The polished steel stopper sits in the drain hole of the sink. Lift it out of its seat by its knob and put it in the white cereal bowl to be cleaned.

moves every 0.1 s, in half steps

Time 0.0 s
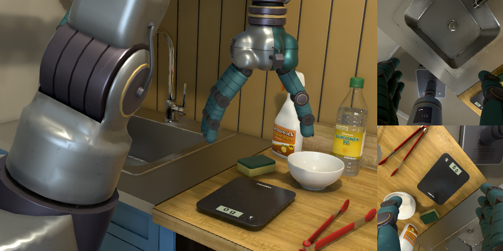C517 R545579515500600500400500490202t500381732i537616735m500616735r463616735e516420433 L440552595500600500599500511202t500620732i537383734m500383734r463383734e393448494

R499496497 L497496496
Ri500504499r500504499
Ri500517493r500517493
Ri500527487r500527487
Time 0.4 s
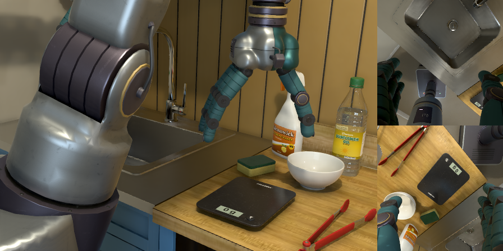C517 R546579515500600500400500490202t500381732i537627731m500616735r463627731e516420433 L440552595500600500599500511202t500620732i537383734m500383734r463383734e393448494

R496496498i500536478r500536478
hold
Ri500518487r500518487
Ri500510492r500510492
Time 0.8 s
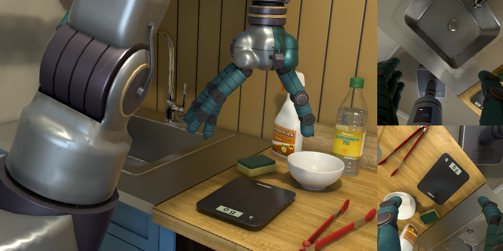C517 R545579515500600500400500490202t500380732i537660710m500616735r463660710e516420433 L440552595500600500599500511202t500620732i537383734m500383734r463383734e393448494

Ri500506495r500506495
Rt500501500
R493500505t500506500m500494500 L490496497
R481504517t500511500m500489500 L475496496
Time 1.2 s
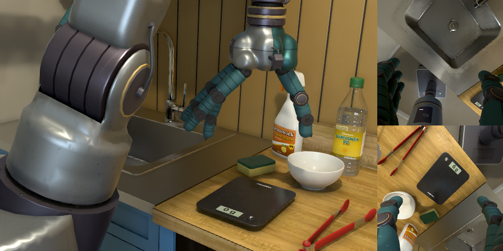C517 R545579515500600500400500490202t500383732i537664707m500615735r463664707e516420433 L439552595500600500599500511202t500620732i537383734m500383734r463383734e393448494

R467508536t500511500m500489500 L455498494
R454514555t500510499m500489499 L440498493
R445520568503500499500t500507500m500489500 L432496490
R439524578t500506500m500489500 L431494490
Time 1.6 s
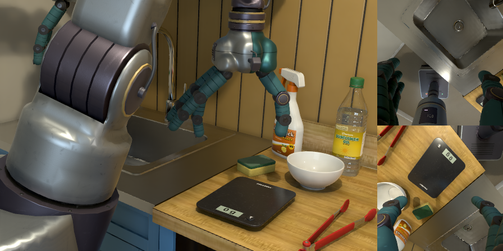C517 R536583527500600500400500491174t500396732i537664707m500598735r463664707e518423443 L428552594500600501599500511202t500620732i537383734m500383734r463383734e386444492

R440524581504500500500t500506500m500488500 L431494490
R440524581506500501500t500507500m500489500 L428496490
R439524583509500500500t500508500m500489500 L428496490
R440526581509500500500t500508500m500488500 L428496490
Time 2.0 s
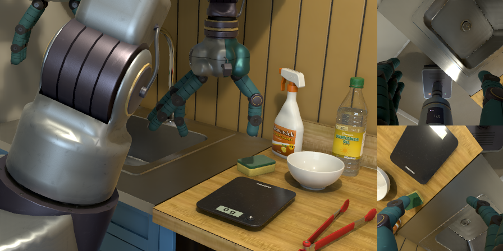C517 R522590548500600502400500491150t500405733i537664707m500583735r463664707e518428459 L411552592501600501599499510202t500620732i537383734m500383734r463383734e377440488

R439526583509500500500t500508499m500488500 L432496490
R442526585512500500500t500509499m500488500 L439496492
R445526584512500500500t500509500m500488500 L450496491
R443526583513500500500t500509500m500488500 L465496493
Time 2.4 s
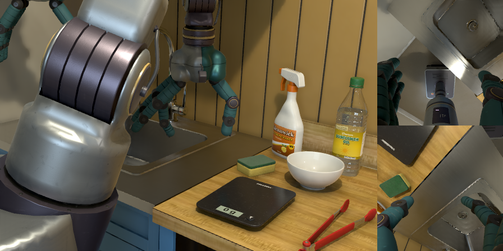C517 R511596564501600506400501492128t500414732i537664707m500570735r463664707e515434475 L400552591501600501599499510202t500620732i537383734m500383734r463383734e370437485

R445526584513500500500t500510500m500488500 L481496494
R447526585514500499500t500511500m500488500
R446526587514500499500t500511500m500488500
R447526585516502500500t500510500m500488500
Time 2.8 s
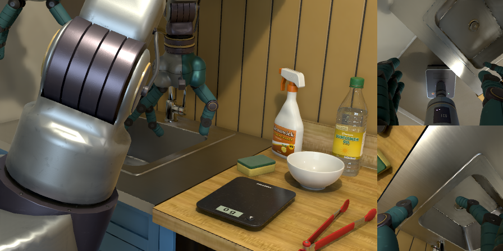C517 R497604586501599514400502493098t500427732i537664707m500553735r463664707e509441489 L398552591500600501599500511202t500620732i537383734m500383734r463383734e369437485

R447526585516502500500t500510500m500488500 L496496498
R447528585514500499500t500511500m500488500
R447530585514500499500t500512500m500488500 L497496496
R447536580513500500500t500512500m500488500
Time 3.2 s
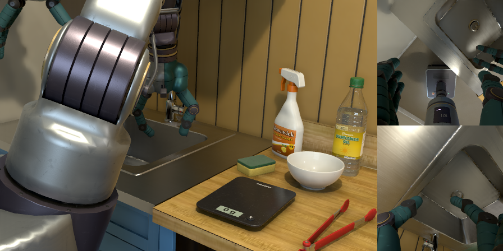C517 R485611605502598521400503495071t500439732i537664707m500538735r463664707e501449503 L398552591500600500599500511202t500620732i537383734m500383734r463383734e370437485

R447542576513502500500t500512500m500489500
R448548574513502500500t500512500m500494500
R448556570513500498500t500512500m500496500
R448562565512500500500t500512500
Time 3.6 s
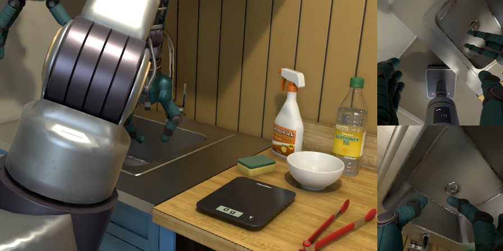C517 R473624621502597526400503496048t500453732i537664707m500530735r463664707e492461516 L398552591500600501599500511202t500620732i537383734m500383734r463383734e370437485

R451568557510502499500t500513500
R453572552510502499500t500513500
R457570545t500503499i500500501m500495498r500500501
R465564535507500499500t500508497i500493506m500485495r500493506
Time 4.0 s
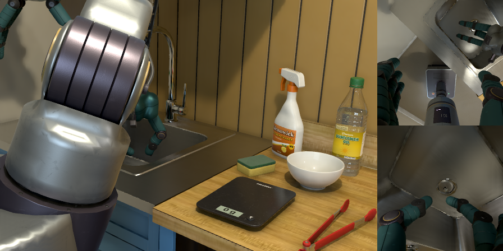C517 R464640632503596528400504498034t500464732i537664707m500526734r463664707e482477527 L398552591500600501599500511202t500620732i537383734m500383734r463383734e370437485

R473548524t500504500i500501500m500501500r500501500
R482532515t500506499i500498502m500496499r500498502
R492514507t500499501i500504497m500508502r500504497
Rt500500501m500505502
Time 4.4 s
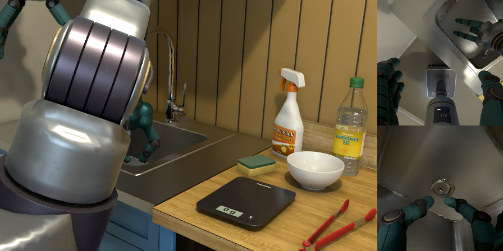C517 R460647635503595530400504498026t500469731i537662708m500523733r463662708e477485531 L398552591500600500599500511202t500620732i537383734m500383734r463383734e370437485

hold
hold
Rm500501500
R500496500
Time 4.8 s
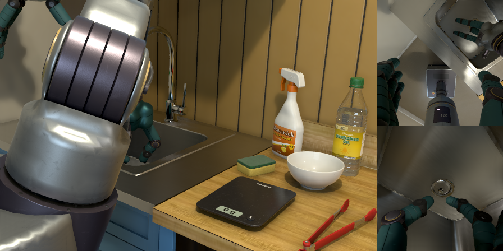C517 R460647635503595531400504497032t500468732i537664706m500528735r463665706e477484531 L398552591500600500599500511202t500620732i537383734m500383734r463383734e370437485

hold
L498494495
hold
hold
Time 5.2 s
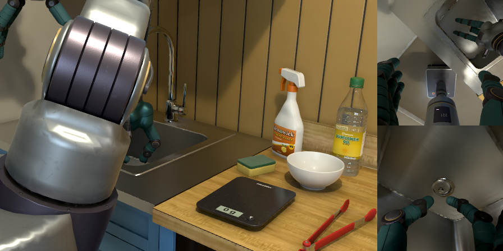C517 R460647635503595531400504498032t500468732i537664706m500528735r463665706e477485531 L398552590500600500599500511202t500620732i537383734m500383734r463383734e369437485

R499496497
hold
R498500499
R498510504
R499522511
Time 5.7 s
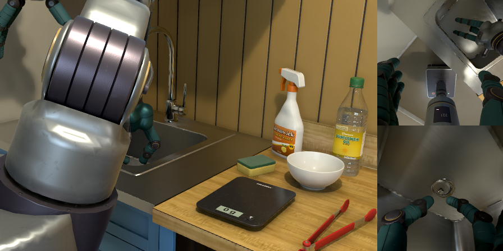C517 R460648636503595531400504497032t500468732i537664706m500529735r463665706e477486531 L398552590500600500599500511202t500620732i537383734m500383734r463383734e369437485

R498538517
R497548521502502501500
R498548517
R499540511
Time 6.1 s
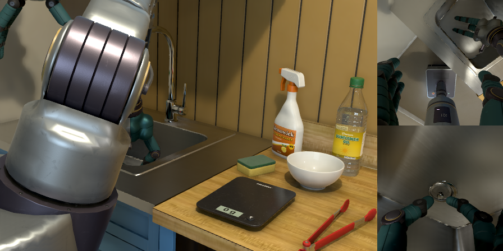C517 R460660640503595530400504499032t500468732i537664706m500529735r463664706e476497535 L398552591500600500599500511202t500620732i537383734m500383734r463383734e369437485

R498528504
R499518502
R500508500
Rm500503502
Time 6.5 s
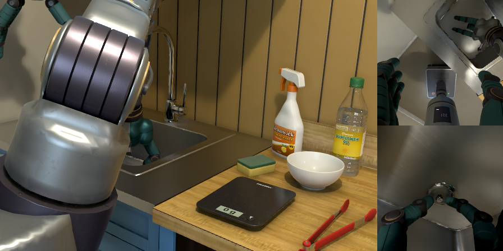C517 R459662641502595531400503498030t500468732i537664707m500527733r463664706e476501536 L397551590500600500599500511202t500620732i537383734m500383734r463383734e369437485

hold
hold
R501502498501500498500m500504503
R501500498m500502502
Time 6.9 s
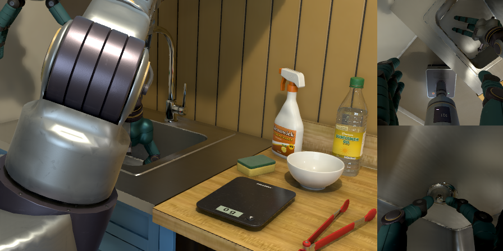C517 R459662641502595531400503498030t500468732i537664707m500526733r463664706e476501536 L398552590500600500599500511202t500620732i537383734m500383734r463383734e370437485

R501500498m500498502
R501500498m500497501
Rm500497501
Rm500496500
Rm500495500
hold
Rm500495500
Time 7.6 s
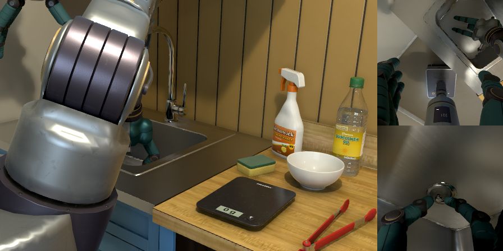C517 R459662641502595531400503498027t500468732i537664707m500523734r463664707e476500536 L397552590500600500599500511202t500620732i537383734m500383734r463383734e370437485

Rm500495500
Rm500495500
Rm500495500
Rm500495500
Rm500495500
Rm500494500
